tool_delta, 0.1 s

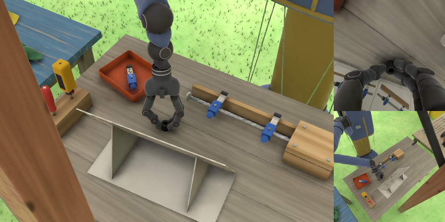R -50 1013 811, 0 96 -30, 100 0 0, 17, tips 0 -19 176, 15 21 178, -15 21 178. Camera 1043, -3 76 65, 100 4 0

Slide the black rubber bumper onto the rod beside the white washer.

R499500496500500500485t500507497i500494498m500494498
